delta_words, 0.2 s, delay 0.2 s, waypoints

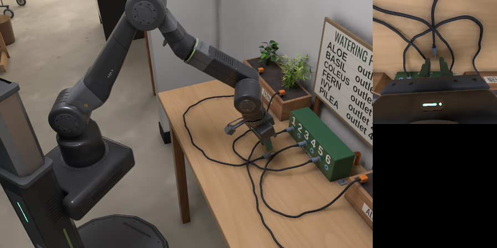R 201 844 929, 31 94 13, -40 0 92, 23. Base. Camera 905, -4 62 78, 100 7 0

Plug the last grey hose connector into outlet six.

R down 13 tipaway 0 close 1 B500500500
